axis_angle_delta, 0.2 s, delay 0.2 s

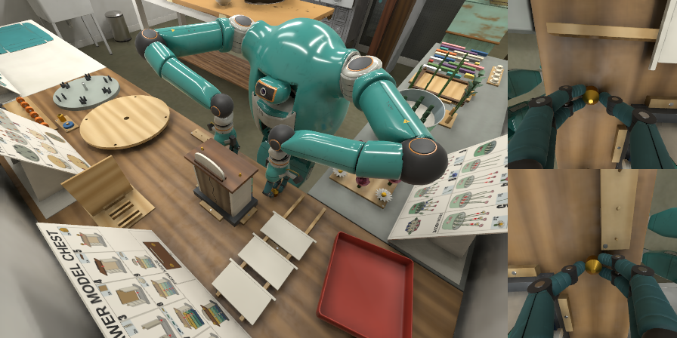R 331 -49 19, 1 0 -100, -100 -2 -1, 18, tips 0 -19 145, 12 16 146, -12 16 147. L 327 175 21, 0 0 -100, 100 1 0, 18, tips 0 18 145, 12 -17 146, -12 -17 147. Base. Camera 728 418 668, -50 -42 -76, -66 75 1

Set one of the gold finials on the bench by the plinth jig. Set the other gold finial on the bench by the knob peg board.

right position: 0.0 0.0 -0.1; rotation: -0.34 0.03 0.94 0.2; gripper: 3.0; thumb: 0.0 -0.7 0.0; index: 0.0 0.7 0.0; middle: 0.0 0.7 0.0
left position: 0.0 0.0 0.0; rotation: 0.14 0.34 0.93 0.2; gripper: 2.9; thumb: 0.0 0.6 0.0; index: 0.0 -0.6 0.0; middle: 0.0 -0.6 0.0
